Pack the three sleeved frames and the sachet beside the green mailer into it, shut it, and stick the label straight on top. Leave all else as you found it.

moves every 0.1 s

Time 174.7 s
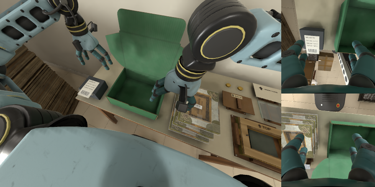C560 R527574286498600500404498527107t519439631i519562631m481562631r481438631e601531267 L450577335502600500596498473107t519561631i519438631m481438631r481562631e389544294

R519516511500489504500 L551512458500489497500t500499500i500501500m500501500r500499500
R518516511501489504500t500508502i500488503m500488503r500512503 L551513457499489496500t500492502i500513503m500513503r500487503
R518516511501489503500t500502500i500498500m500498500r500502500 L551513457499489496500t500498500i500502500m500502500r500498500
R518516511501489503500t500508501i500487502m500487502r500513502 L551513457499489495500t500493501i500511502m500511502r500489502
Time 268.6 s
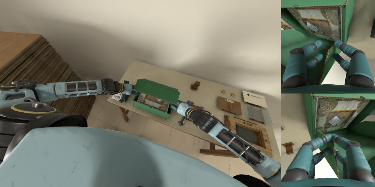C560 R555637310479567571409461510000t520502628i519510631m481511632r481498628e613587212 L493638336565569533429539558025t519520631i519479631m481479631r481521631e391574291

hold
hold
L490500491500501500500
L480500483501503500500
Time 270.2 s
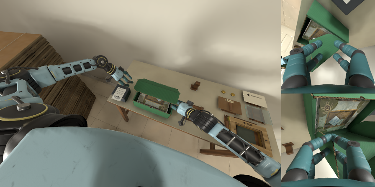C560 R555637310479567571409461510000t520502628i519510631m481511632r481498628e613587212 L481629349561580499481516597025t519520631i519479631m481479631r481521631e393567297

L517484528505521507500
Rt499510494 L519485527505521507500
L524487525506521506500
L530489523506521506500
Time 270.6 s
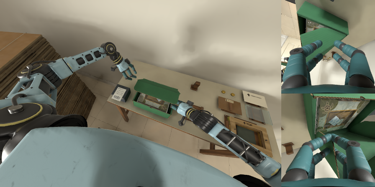C560 R555637310479567571409461510000t520502628i519510631m481511632r481498628e613587212 L488624358553584489505510599025t519520631i519479631m481479631r481521631e405570307

L539495518505520506500
L547500512505518506500
L553505507504516505500
L555508504505514505500
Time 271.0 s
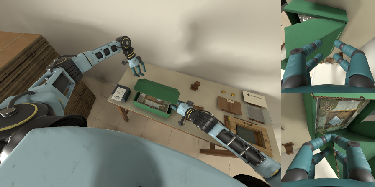C560 R555637310479567571409461510000t520502628i519510631m481511632r481498628e613587212 L504624362544588482527506596025t519520631i519479631m481479631r481521631e424572317

L553510501504513504500
L547512497504511504500
L530516491503508502500
L512517487502504501500
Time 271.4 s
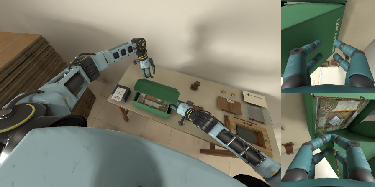C560 R555637310479567571409460510000t520501628i519510631m481511632r481499628e613587212 L518628362538590480538504592025t519520631i519479631m481479631r481521631e441572320

R498503500 L500513488
hold
hold
hold
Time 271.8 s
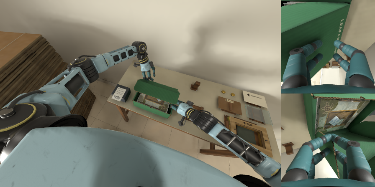C560 R555637310479567571409461510000t520502628i519510631m481511632r481499628e613587212 L519631359537591481539504592025t519520631i519479631m481479631r481521631e440573319

hold
Rt499507495i500479488m500475487r500517491
Rt499496499i500491494m500488493r500503498
Rt499483503i500506499m500504499r500487503
Rt499480503i500512500m500510499r500481503
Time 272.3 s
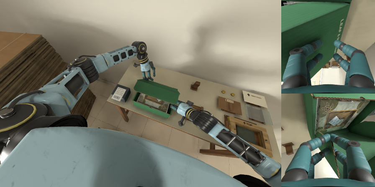C560 R555637310479567571409460510000t519499628i519508630m481511631r481497627e613587212 L519631359537591481539504592025t519520631i519479631m481479631r481521631e440573319

Rt499480503i500514502m500511500r500480504
Rt500490501i500509501r500484502 L498500499
Rt500497500i500503500m500503500r500494500
Rr500501500 L499500498i500499500
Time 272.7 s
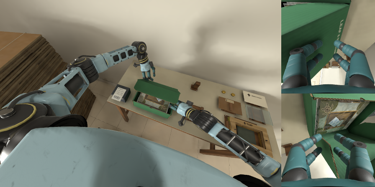C560 R555638310478568570409460510027t519478631i519521631m481521631r481476631e613587212 L518631358538591481539504592024t519520631i519480631m481479631r481521631e440573319

Rr500503500
hold
Li500498501
hold
Li500497501
hold
R500499492
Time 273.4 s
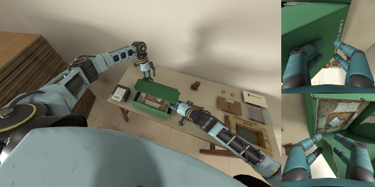C560 R555638310478568570409461510026t519479631i519521631m481521631r481479631e613587212 L518631358537591480539504592024t519520631i519480631m481479631r481521631e440573319

R500499480500499499500 L498500498
R503498471499495497500 Li500496501
R508496470497490493500
R513493476495485490500
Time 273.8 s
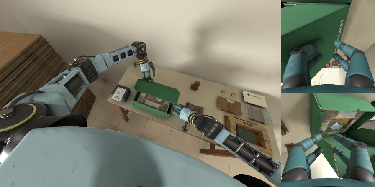C560 R556637301477571567406465504026t519479631i519521631m481521631r481479631e616581208 L518631358537591481539504592023t519520631i519481631m481479631r481521631e440573319

R516492481494482488500 Li500495501
R517491484494481487500
R516490485494481487500 L498500498i500494501
R513488487495481487500 L498501497
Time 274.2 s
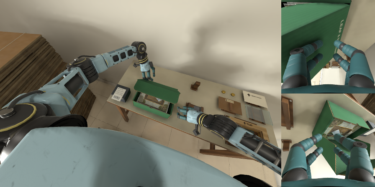C560 R562635295474579556403479485026t519479631i519521631m481521631r481479631e621569207 L518631358537591480539504592024t519520631i519481631m481479631r481521631e440573319

R510485489495481487500 L498502496
R505482492494482487500 L497503496i500493502
R501478495494482487500 L497503495
R498475497494482487500 L497503495
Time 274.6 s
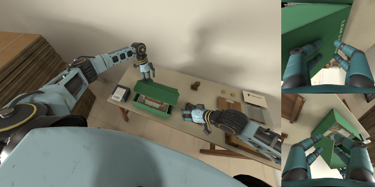C560 R564628293476586545407492465026t519479631i519521631m481521631r481479631e622564208 L518632357537591481539504592024t519520631i519480631m481479631r481521631e439574318

R496473498494481487500
R496473498494481487500 L498503496i500492501
R495473499495481487500 L498503495
R495473499495481487500 L497503495
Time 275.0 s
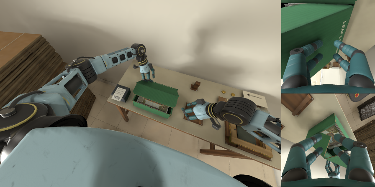C560 R564619292481592534417503445026t519479631i519521631m481521631r481479631e622565213 L517633356537591481539504592024t519520631i519481630m481479631r481521631e438574318

R494473499494482487500 L497503495
R491474499494482487500 Li500491502
R486476501494482487500 L498502497
R474482504495482487500
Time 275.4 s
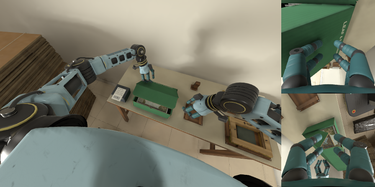C560 R561611292489597524432510427026t519479631i519521631m481521631r481479631e621569224 L517634356537591481539504592024t519520631i519480631m481479631r481521631e437575318

R459489507495483488500
R446496510496485489500 Li500491502
R437501512496487491500e457512576
R433505513497489492500e454495574
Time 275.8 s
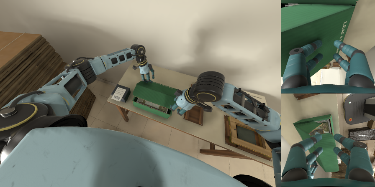C560 R546609295497598518446513417026t519479631i519521631m481521631r481479631e610576248 L517634356537591481539504592025t519520631i519479631m481479631r481521631e437575318

R432506513497489493500e452479570
R434507512497490493500e449476561
R438508512497491494500e446484549 Li500492502
R446510511498493496500
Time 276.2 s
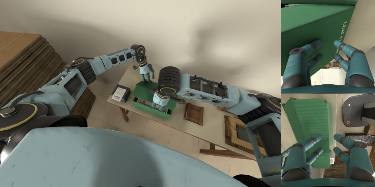C560 R521612301505599513459514410026t519479631i519521631m481521631r481479631e593570270 L517634355538591481539504592026t519520631i519479631m481479631r481521631e437575317

R456512511
R470511508500498500500
hold
R495503501
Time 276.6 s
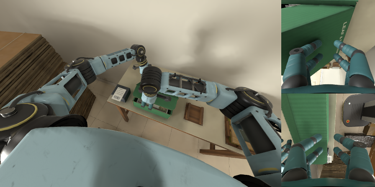C560 R512616304507599512462514409026t519479631i519521631m481521631r481479631e581570277 L517634355538591480539504592026t519520631i519478632m481479631r481521631e437575317

Li500494501
hold
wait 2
Li500495501
R500499497
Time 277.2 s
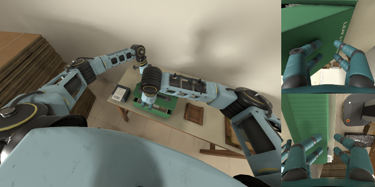C560 R512616304506599513462514409026t519479631i519521631m481521631r481479631e582570277 L517634355538591480539504592026t519520631i519478632m481479631r481521631e437575317

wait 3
Li500496501
hold
R500502498 Li500496500
R500512497
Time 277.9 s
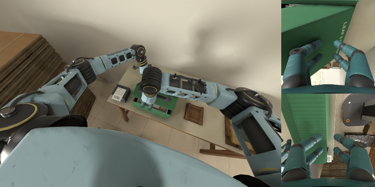C560 R512616303506599513462514409026t519479631i519521631m481521631r481479631e582570277 L517634355537591480539504592026t519520631i519478631m481479631r481521631e437575317

R500523495501500500500 L500500498
R501531496503500499500 L500500498i500496501
R502532500507500498500 L499501497
R503530504511500496500 L499501496i500497501
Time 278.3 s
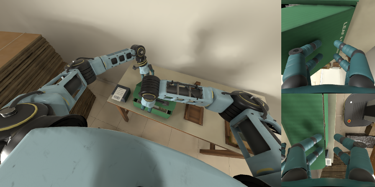C560 R512625303507599516462517409026t519479631i519521631m481521631r481479631e582574275 L517634355538591480539504592027t519520631i519478631m481479631r481521631e437575317

R504527507515500494500 L499502496
R505524509516500494500 L499502496i500498501
R505522510516500494500 L499503496
R505521510515500494500 L499503496
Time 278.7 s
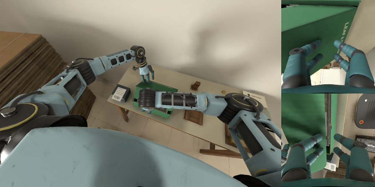C560 R513633306513594530463533413024t519480631i519521631m481521631r481481631e581576275 L517635355538591481539504592026t519520631i519479631m481479631r481521631e437575317

R505521509514500494500t500498501r500497500 L499504496i500497501
R504520508513500495500r500497501 L499505496
R504520507511500496500t500497501r500496501 L499507495
R503520504509500497500t500496501r500496501 L498508494
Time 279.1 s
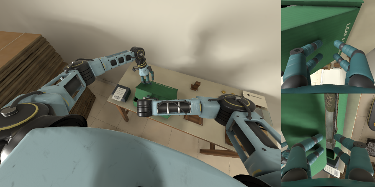C560 R515641310520586547467551420023t519481631i519521631m481521631r481481630e578578275 L516636354537591481539504592025t519520631i519480631m481479631r481521631e436576317

R502521502506500497500r500495501 L498510493
R500521498t500495501 L498512493
R499520496 L498513492i500495501
R499519494498500501500r500495501 L498515492
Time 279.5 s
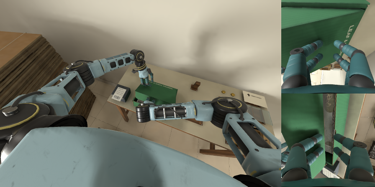C560 R515647310522583551468556423024t519481631i519521631m481521631r481480630e576581275 L516639352537591481539504592024t519520631i519481631m481479631r481521631e435577317

R498517493497500502500 L498516492
R499512495497500502500t500496501 L498512494i500493502
Rt500496502r500495502
Li500492502
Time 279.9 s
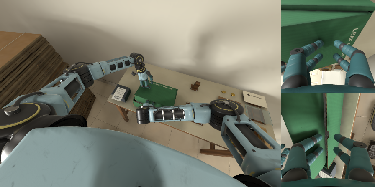C560 R514653308521585549467553422025t519480631i519521631m481521631r481479631e575584273 L515643350537591480539504592023t519520631i519482630m481479631r481521631e434579316

Rt500496501
L500502499i500490503
R500497499 L500503499
R498489492 L499508497i500489503
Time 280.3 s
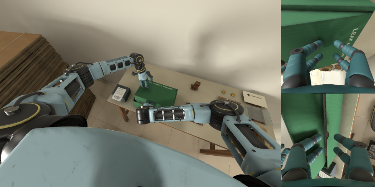C560 R514653308520585549467553422026t519479632i519521631m481521631r481479632e575584273 L515643350537591480539504592023t519520631i519481630m481479631r481521631e434579316

R499479484498500501500 L498514495
R512469480495500502500r500496500 L498519493i500489503
R528464481491500503500t500499500r500499500 L497521490
R544466493489500504500t500503499r500503499 L492519476e485505494
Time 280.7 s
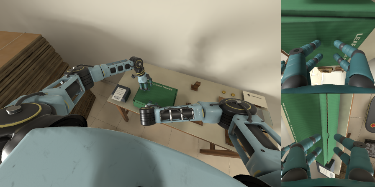C560 R519643302518588543466547418028t519476632i519521631m481521631r481476632e582580272 L514649348537591480539504592029t519520631i519475632m481479631r481521631e434581314

R553472507487500505500 L487515462i500494501
R555481523487501505500r500503499 L487511466i500496500
R553488533487501505500 L492508479i500499500
R551493539488500505500 Li500506499
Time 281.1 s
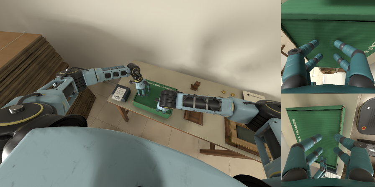C560 R535637308513594531463534413026t519479631i519521631m481521631r481479631e598572266 L510652339538591481539503592034t518521631i519471633m481479631r481521631e425582312

R550495540488500505500 L499504498i500507498
R546496537490500504500 Li500506498
R539496531491500503500 L499501499
R525497520495500502500 L498491498
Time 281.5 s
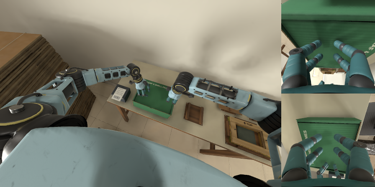C560 R552636321507598517462518409026t519479631i519521631m481521631r481479631e604567263 L510653338537591481539503592026t518521631i519478631m481479631r481521631e425582312

L496478497i500501500
R503498502 L487465494
L477458489
L470456486
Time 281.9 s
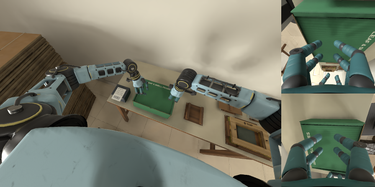C560 R554635323507598516462518409026t519479631i519521631m481521631r481479631e605566262 L505641336538591481539503592026t519520631i519479631m481479631r481521631e419578311

L467456485
L469461486
L474467488
L483479492
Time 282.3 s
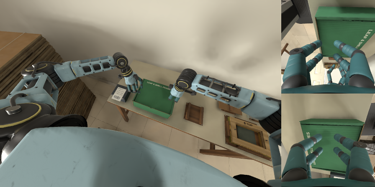C560 R554635323507598516462518409026t519479631i519521631m481521631r481479631e605566262 L495629332538591481539503592025t519520631i519479631m481479631r481521631e407571308

hold
hold
hold
hold
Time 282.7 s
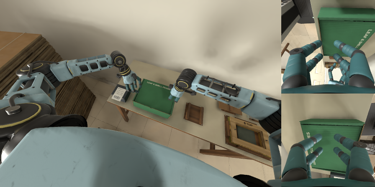C560 R554635323507598516462518409026t519479631i519521631m481521631r481479631e605566262 L493627332538591481539504592025t519520631i519479631m481479631r481521631e405569307

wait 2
L501499498
hold
L501499498
hold
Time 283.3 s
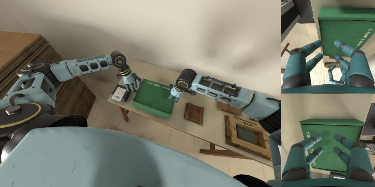C560 R554635323507598516462518409026t519479631i519521631m481521631r481479631e605566262 L494627331538591480539504592025t519520631i519479631m481479631r481521631e405569307

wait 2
L501500498
L503502495500501497500
L507506491500502491500
L512510486501504484500
L516513481503504478500
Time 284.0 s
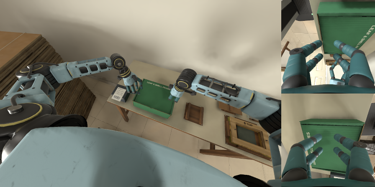C560 R554635323507598516462518409026t519479631i519521631m481521631r481479631e605566262 L496629329545587479541500591025t519520631i519479631m481479631r481521631e404571305

L517513478505503472500
L516513478509500469500
L511512482513496467500
L503512488519490469500
